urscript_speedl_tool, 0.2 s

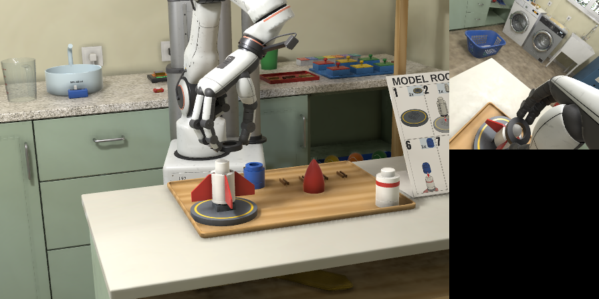R -4 425 1556, 5 100 -4, -91 3 -41, 47, tips 21 32 176, 34 101 178, 9 100 178, -15 60 80, -31 59 72. Base. Camera 602, -1 28 96, 100 3 0

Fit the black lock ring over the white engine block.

speedl(in_tool([-0.012, 0.053, 0.055, 0.00, 0.04, -0.03]), a=5)
rq_move(194)
set_thumb([0.000, 0.000, 0.000])
set_index([0.000, 0.000, 0.000])
set_middle([0.000, 0.000, 0.000])
set_ring([0.000, 0.000, 0.000])
set_little([0.000, 0.000, 0.000])
set_base([0.000, 0.000, 0.00])
